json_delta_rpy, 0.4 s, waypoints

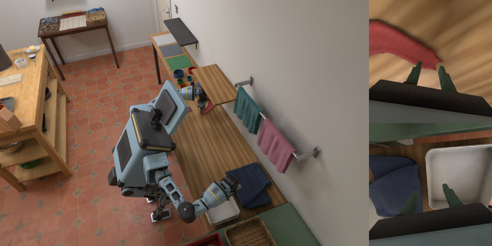R 477 -514 891, 15 0 -99, -97 -18 -14, 60. L 631 379 803, 0 0 -100, -72 -69 0, 42. Base. Camera 17 -1094 2349, 19 65 -73, 94 -33 -4

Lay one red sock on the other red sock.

{"right": {"position": {"x": 0.0, "y": -0.1, "z": 0.0}}, "left": {"position": {"x": 10.3, "y": 5.5, "z": -24.1}, "rotation": {"roll": 0.2, "pitch": -0.1, "yaw": 0.0}}, "base": {"forward": 0.0, "left": 0.1, "turn_left": 0.0}}
